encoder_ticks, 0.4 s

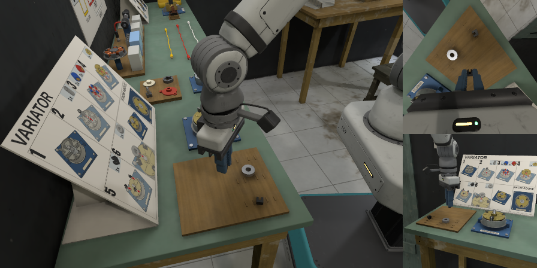R joints -22 25 105 0 51 47, 532 187 63, -1 0 -100, 44 90 -1, 13. Torso joints 435. Camera 531 534 451, 9 -75 -66, -100 -4 -9
1803,2329,3245,2049,2624,2586,13,435

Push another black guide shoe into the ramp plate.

1896,2317,3238,2049,2641,2895,0,435
